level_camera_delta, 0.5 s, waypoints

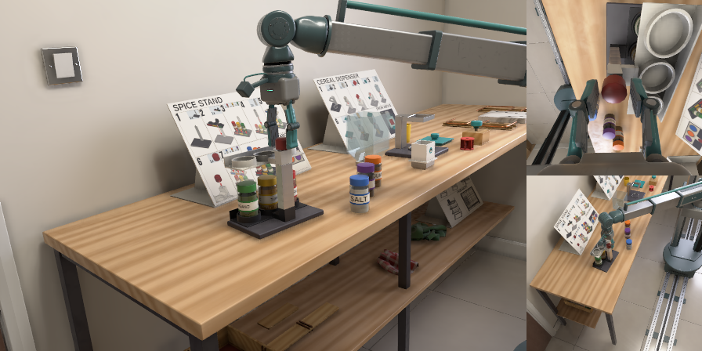R 27 196 963, 0 100 0, -69 0 73, 42. Base. Camera 391, -2 27 96, 100 7 0

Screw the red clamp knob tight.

R500500500500355500500 B500500500
